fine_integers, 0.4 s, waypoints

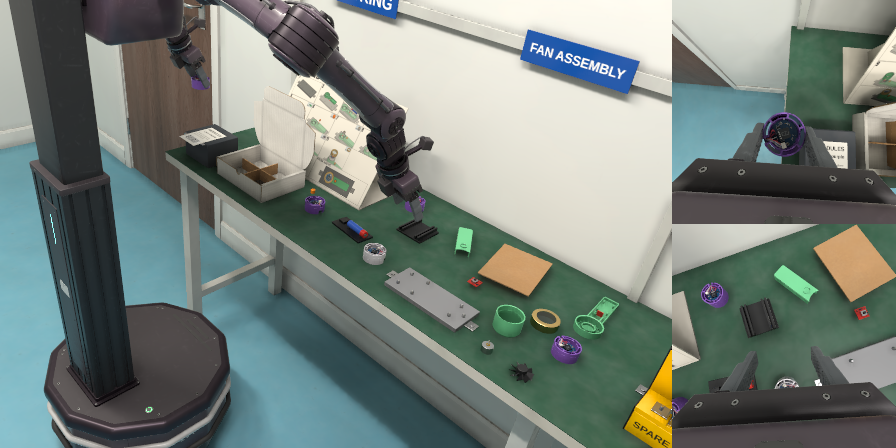R 450 -531 133, 44 -11 -89, -26 -97 -1, 72. L 413 275 199, 46 -1 -89, -1 -100 0, 53. Base. Camera -559 -1226 829, 63 57 -53, 71 -70 9
45015,-53141,13284,29770,-3987,7150,7177,41345,27509,19908,30514,-191,7351,5284,0,0,0

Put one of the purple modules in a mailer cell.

45073,-52821,13433,29737,-3952,7140,7177,41421,27848,19780,30482,-177,7332,4345,-452,-1817,0
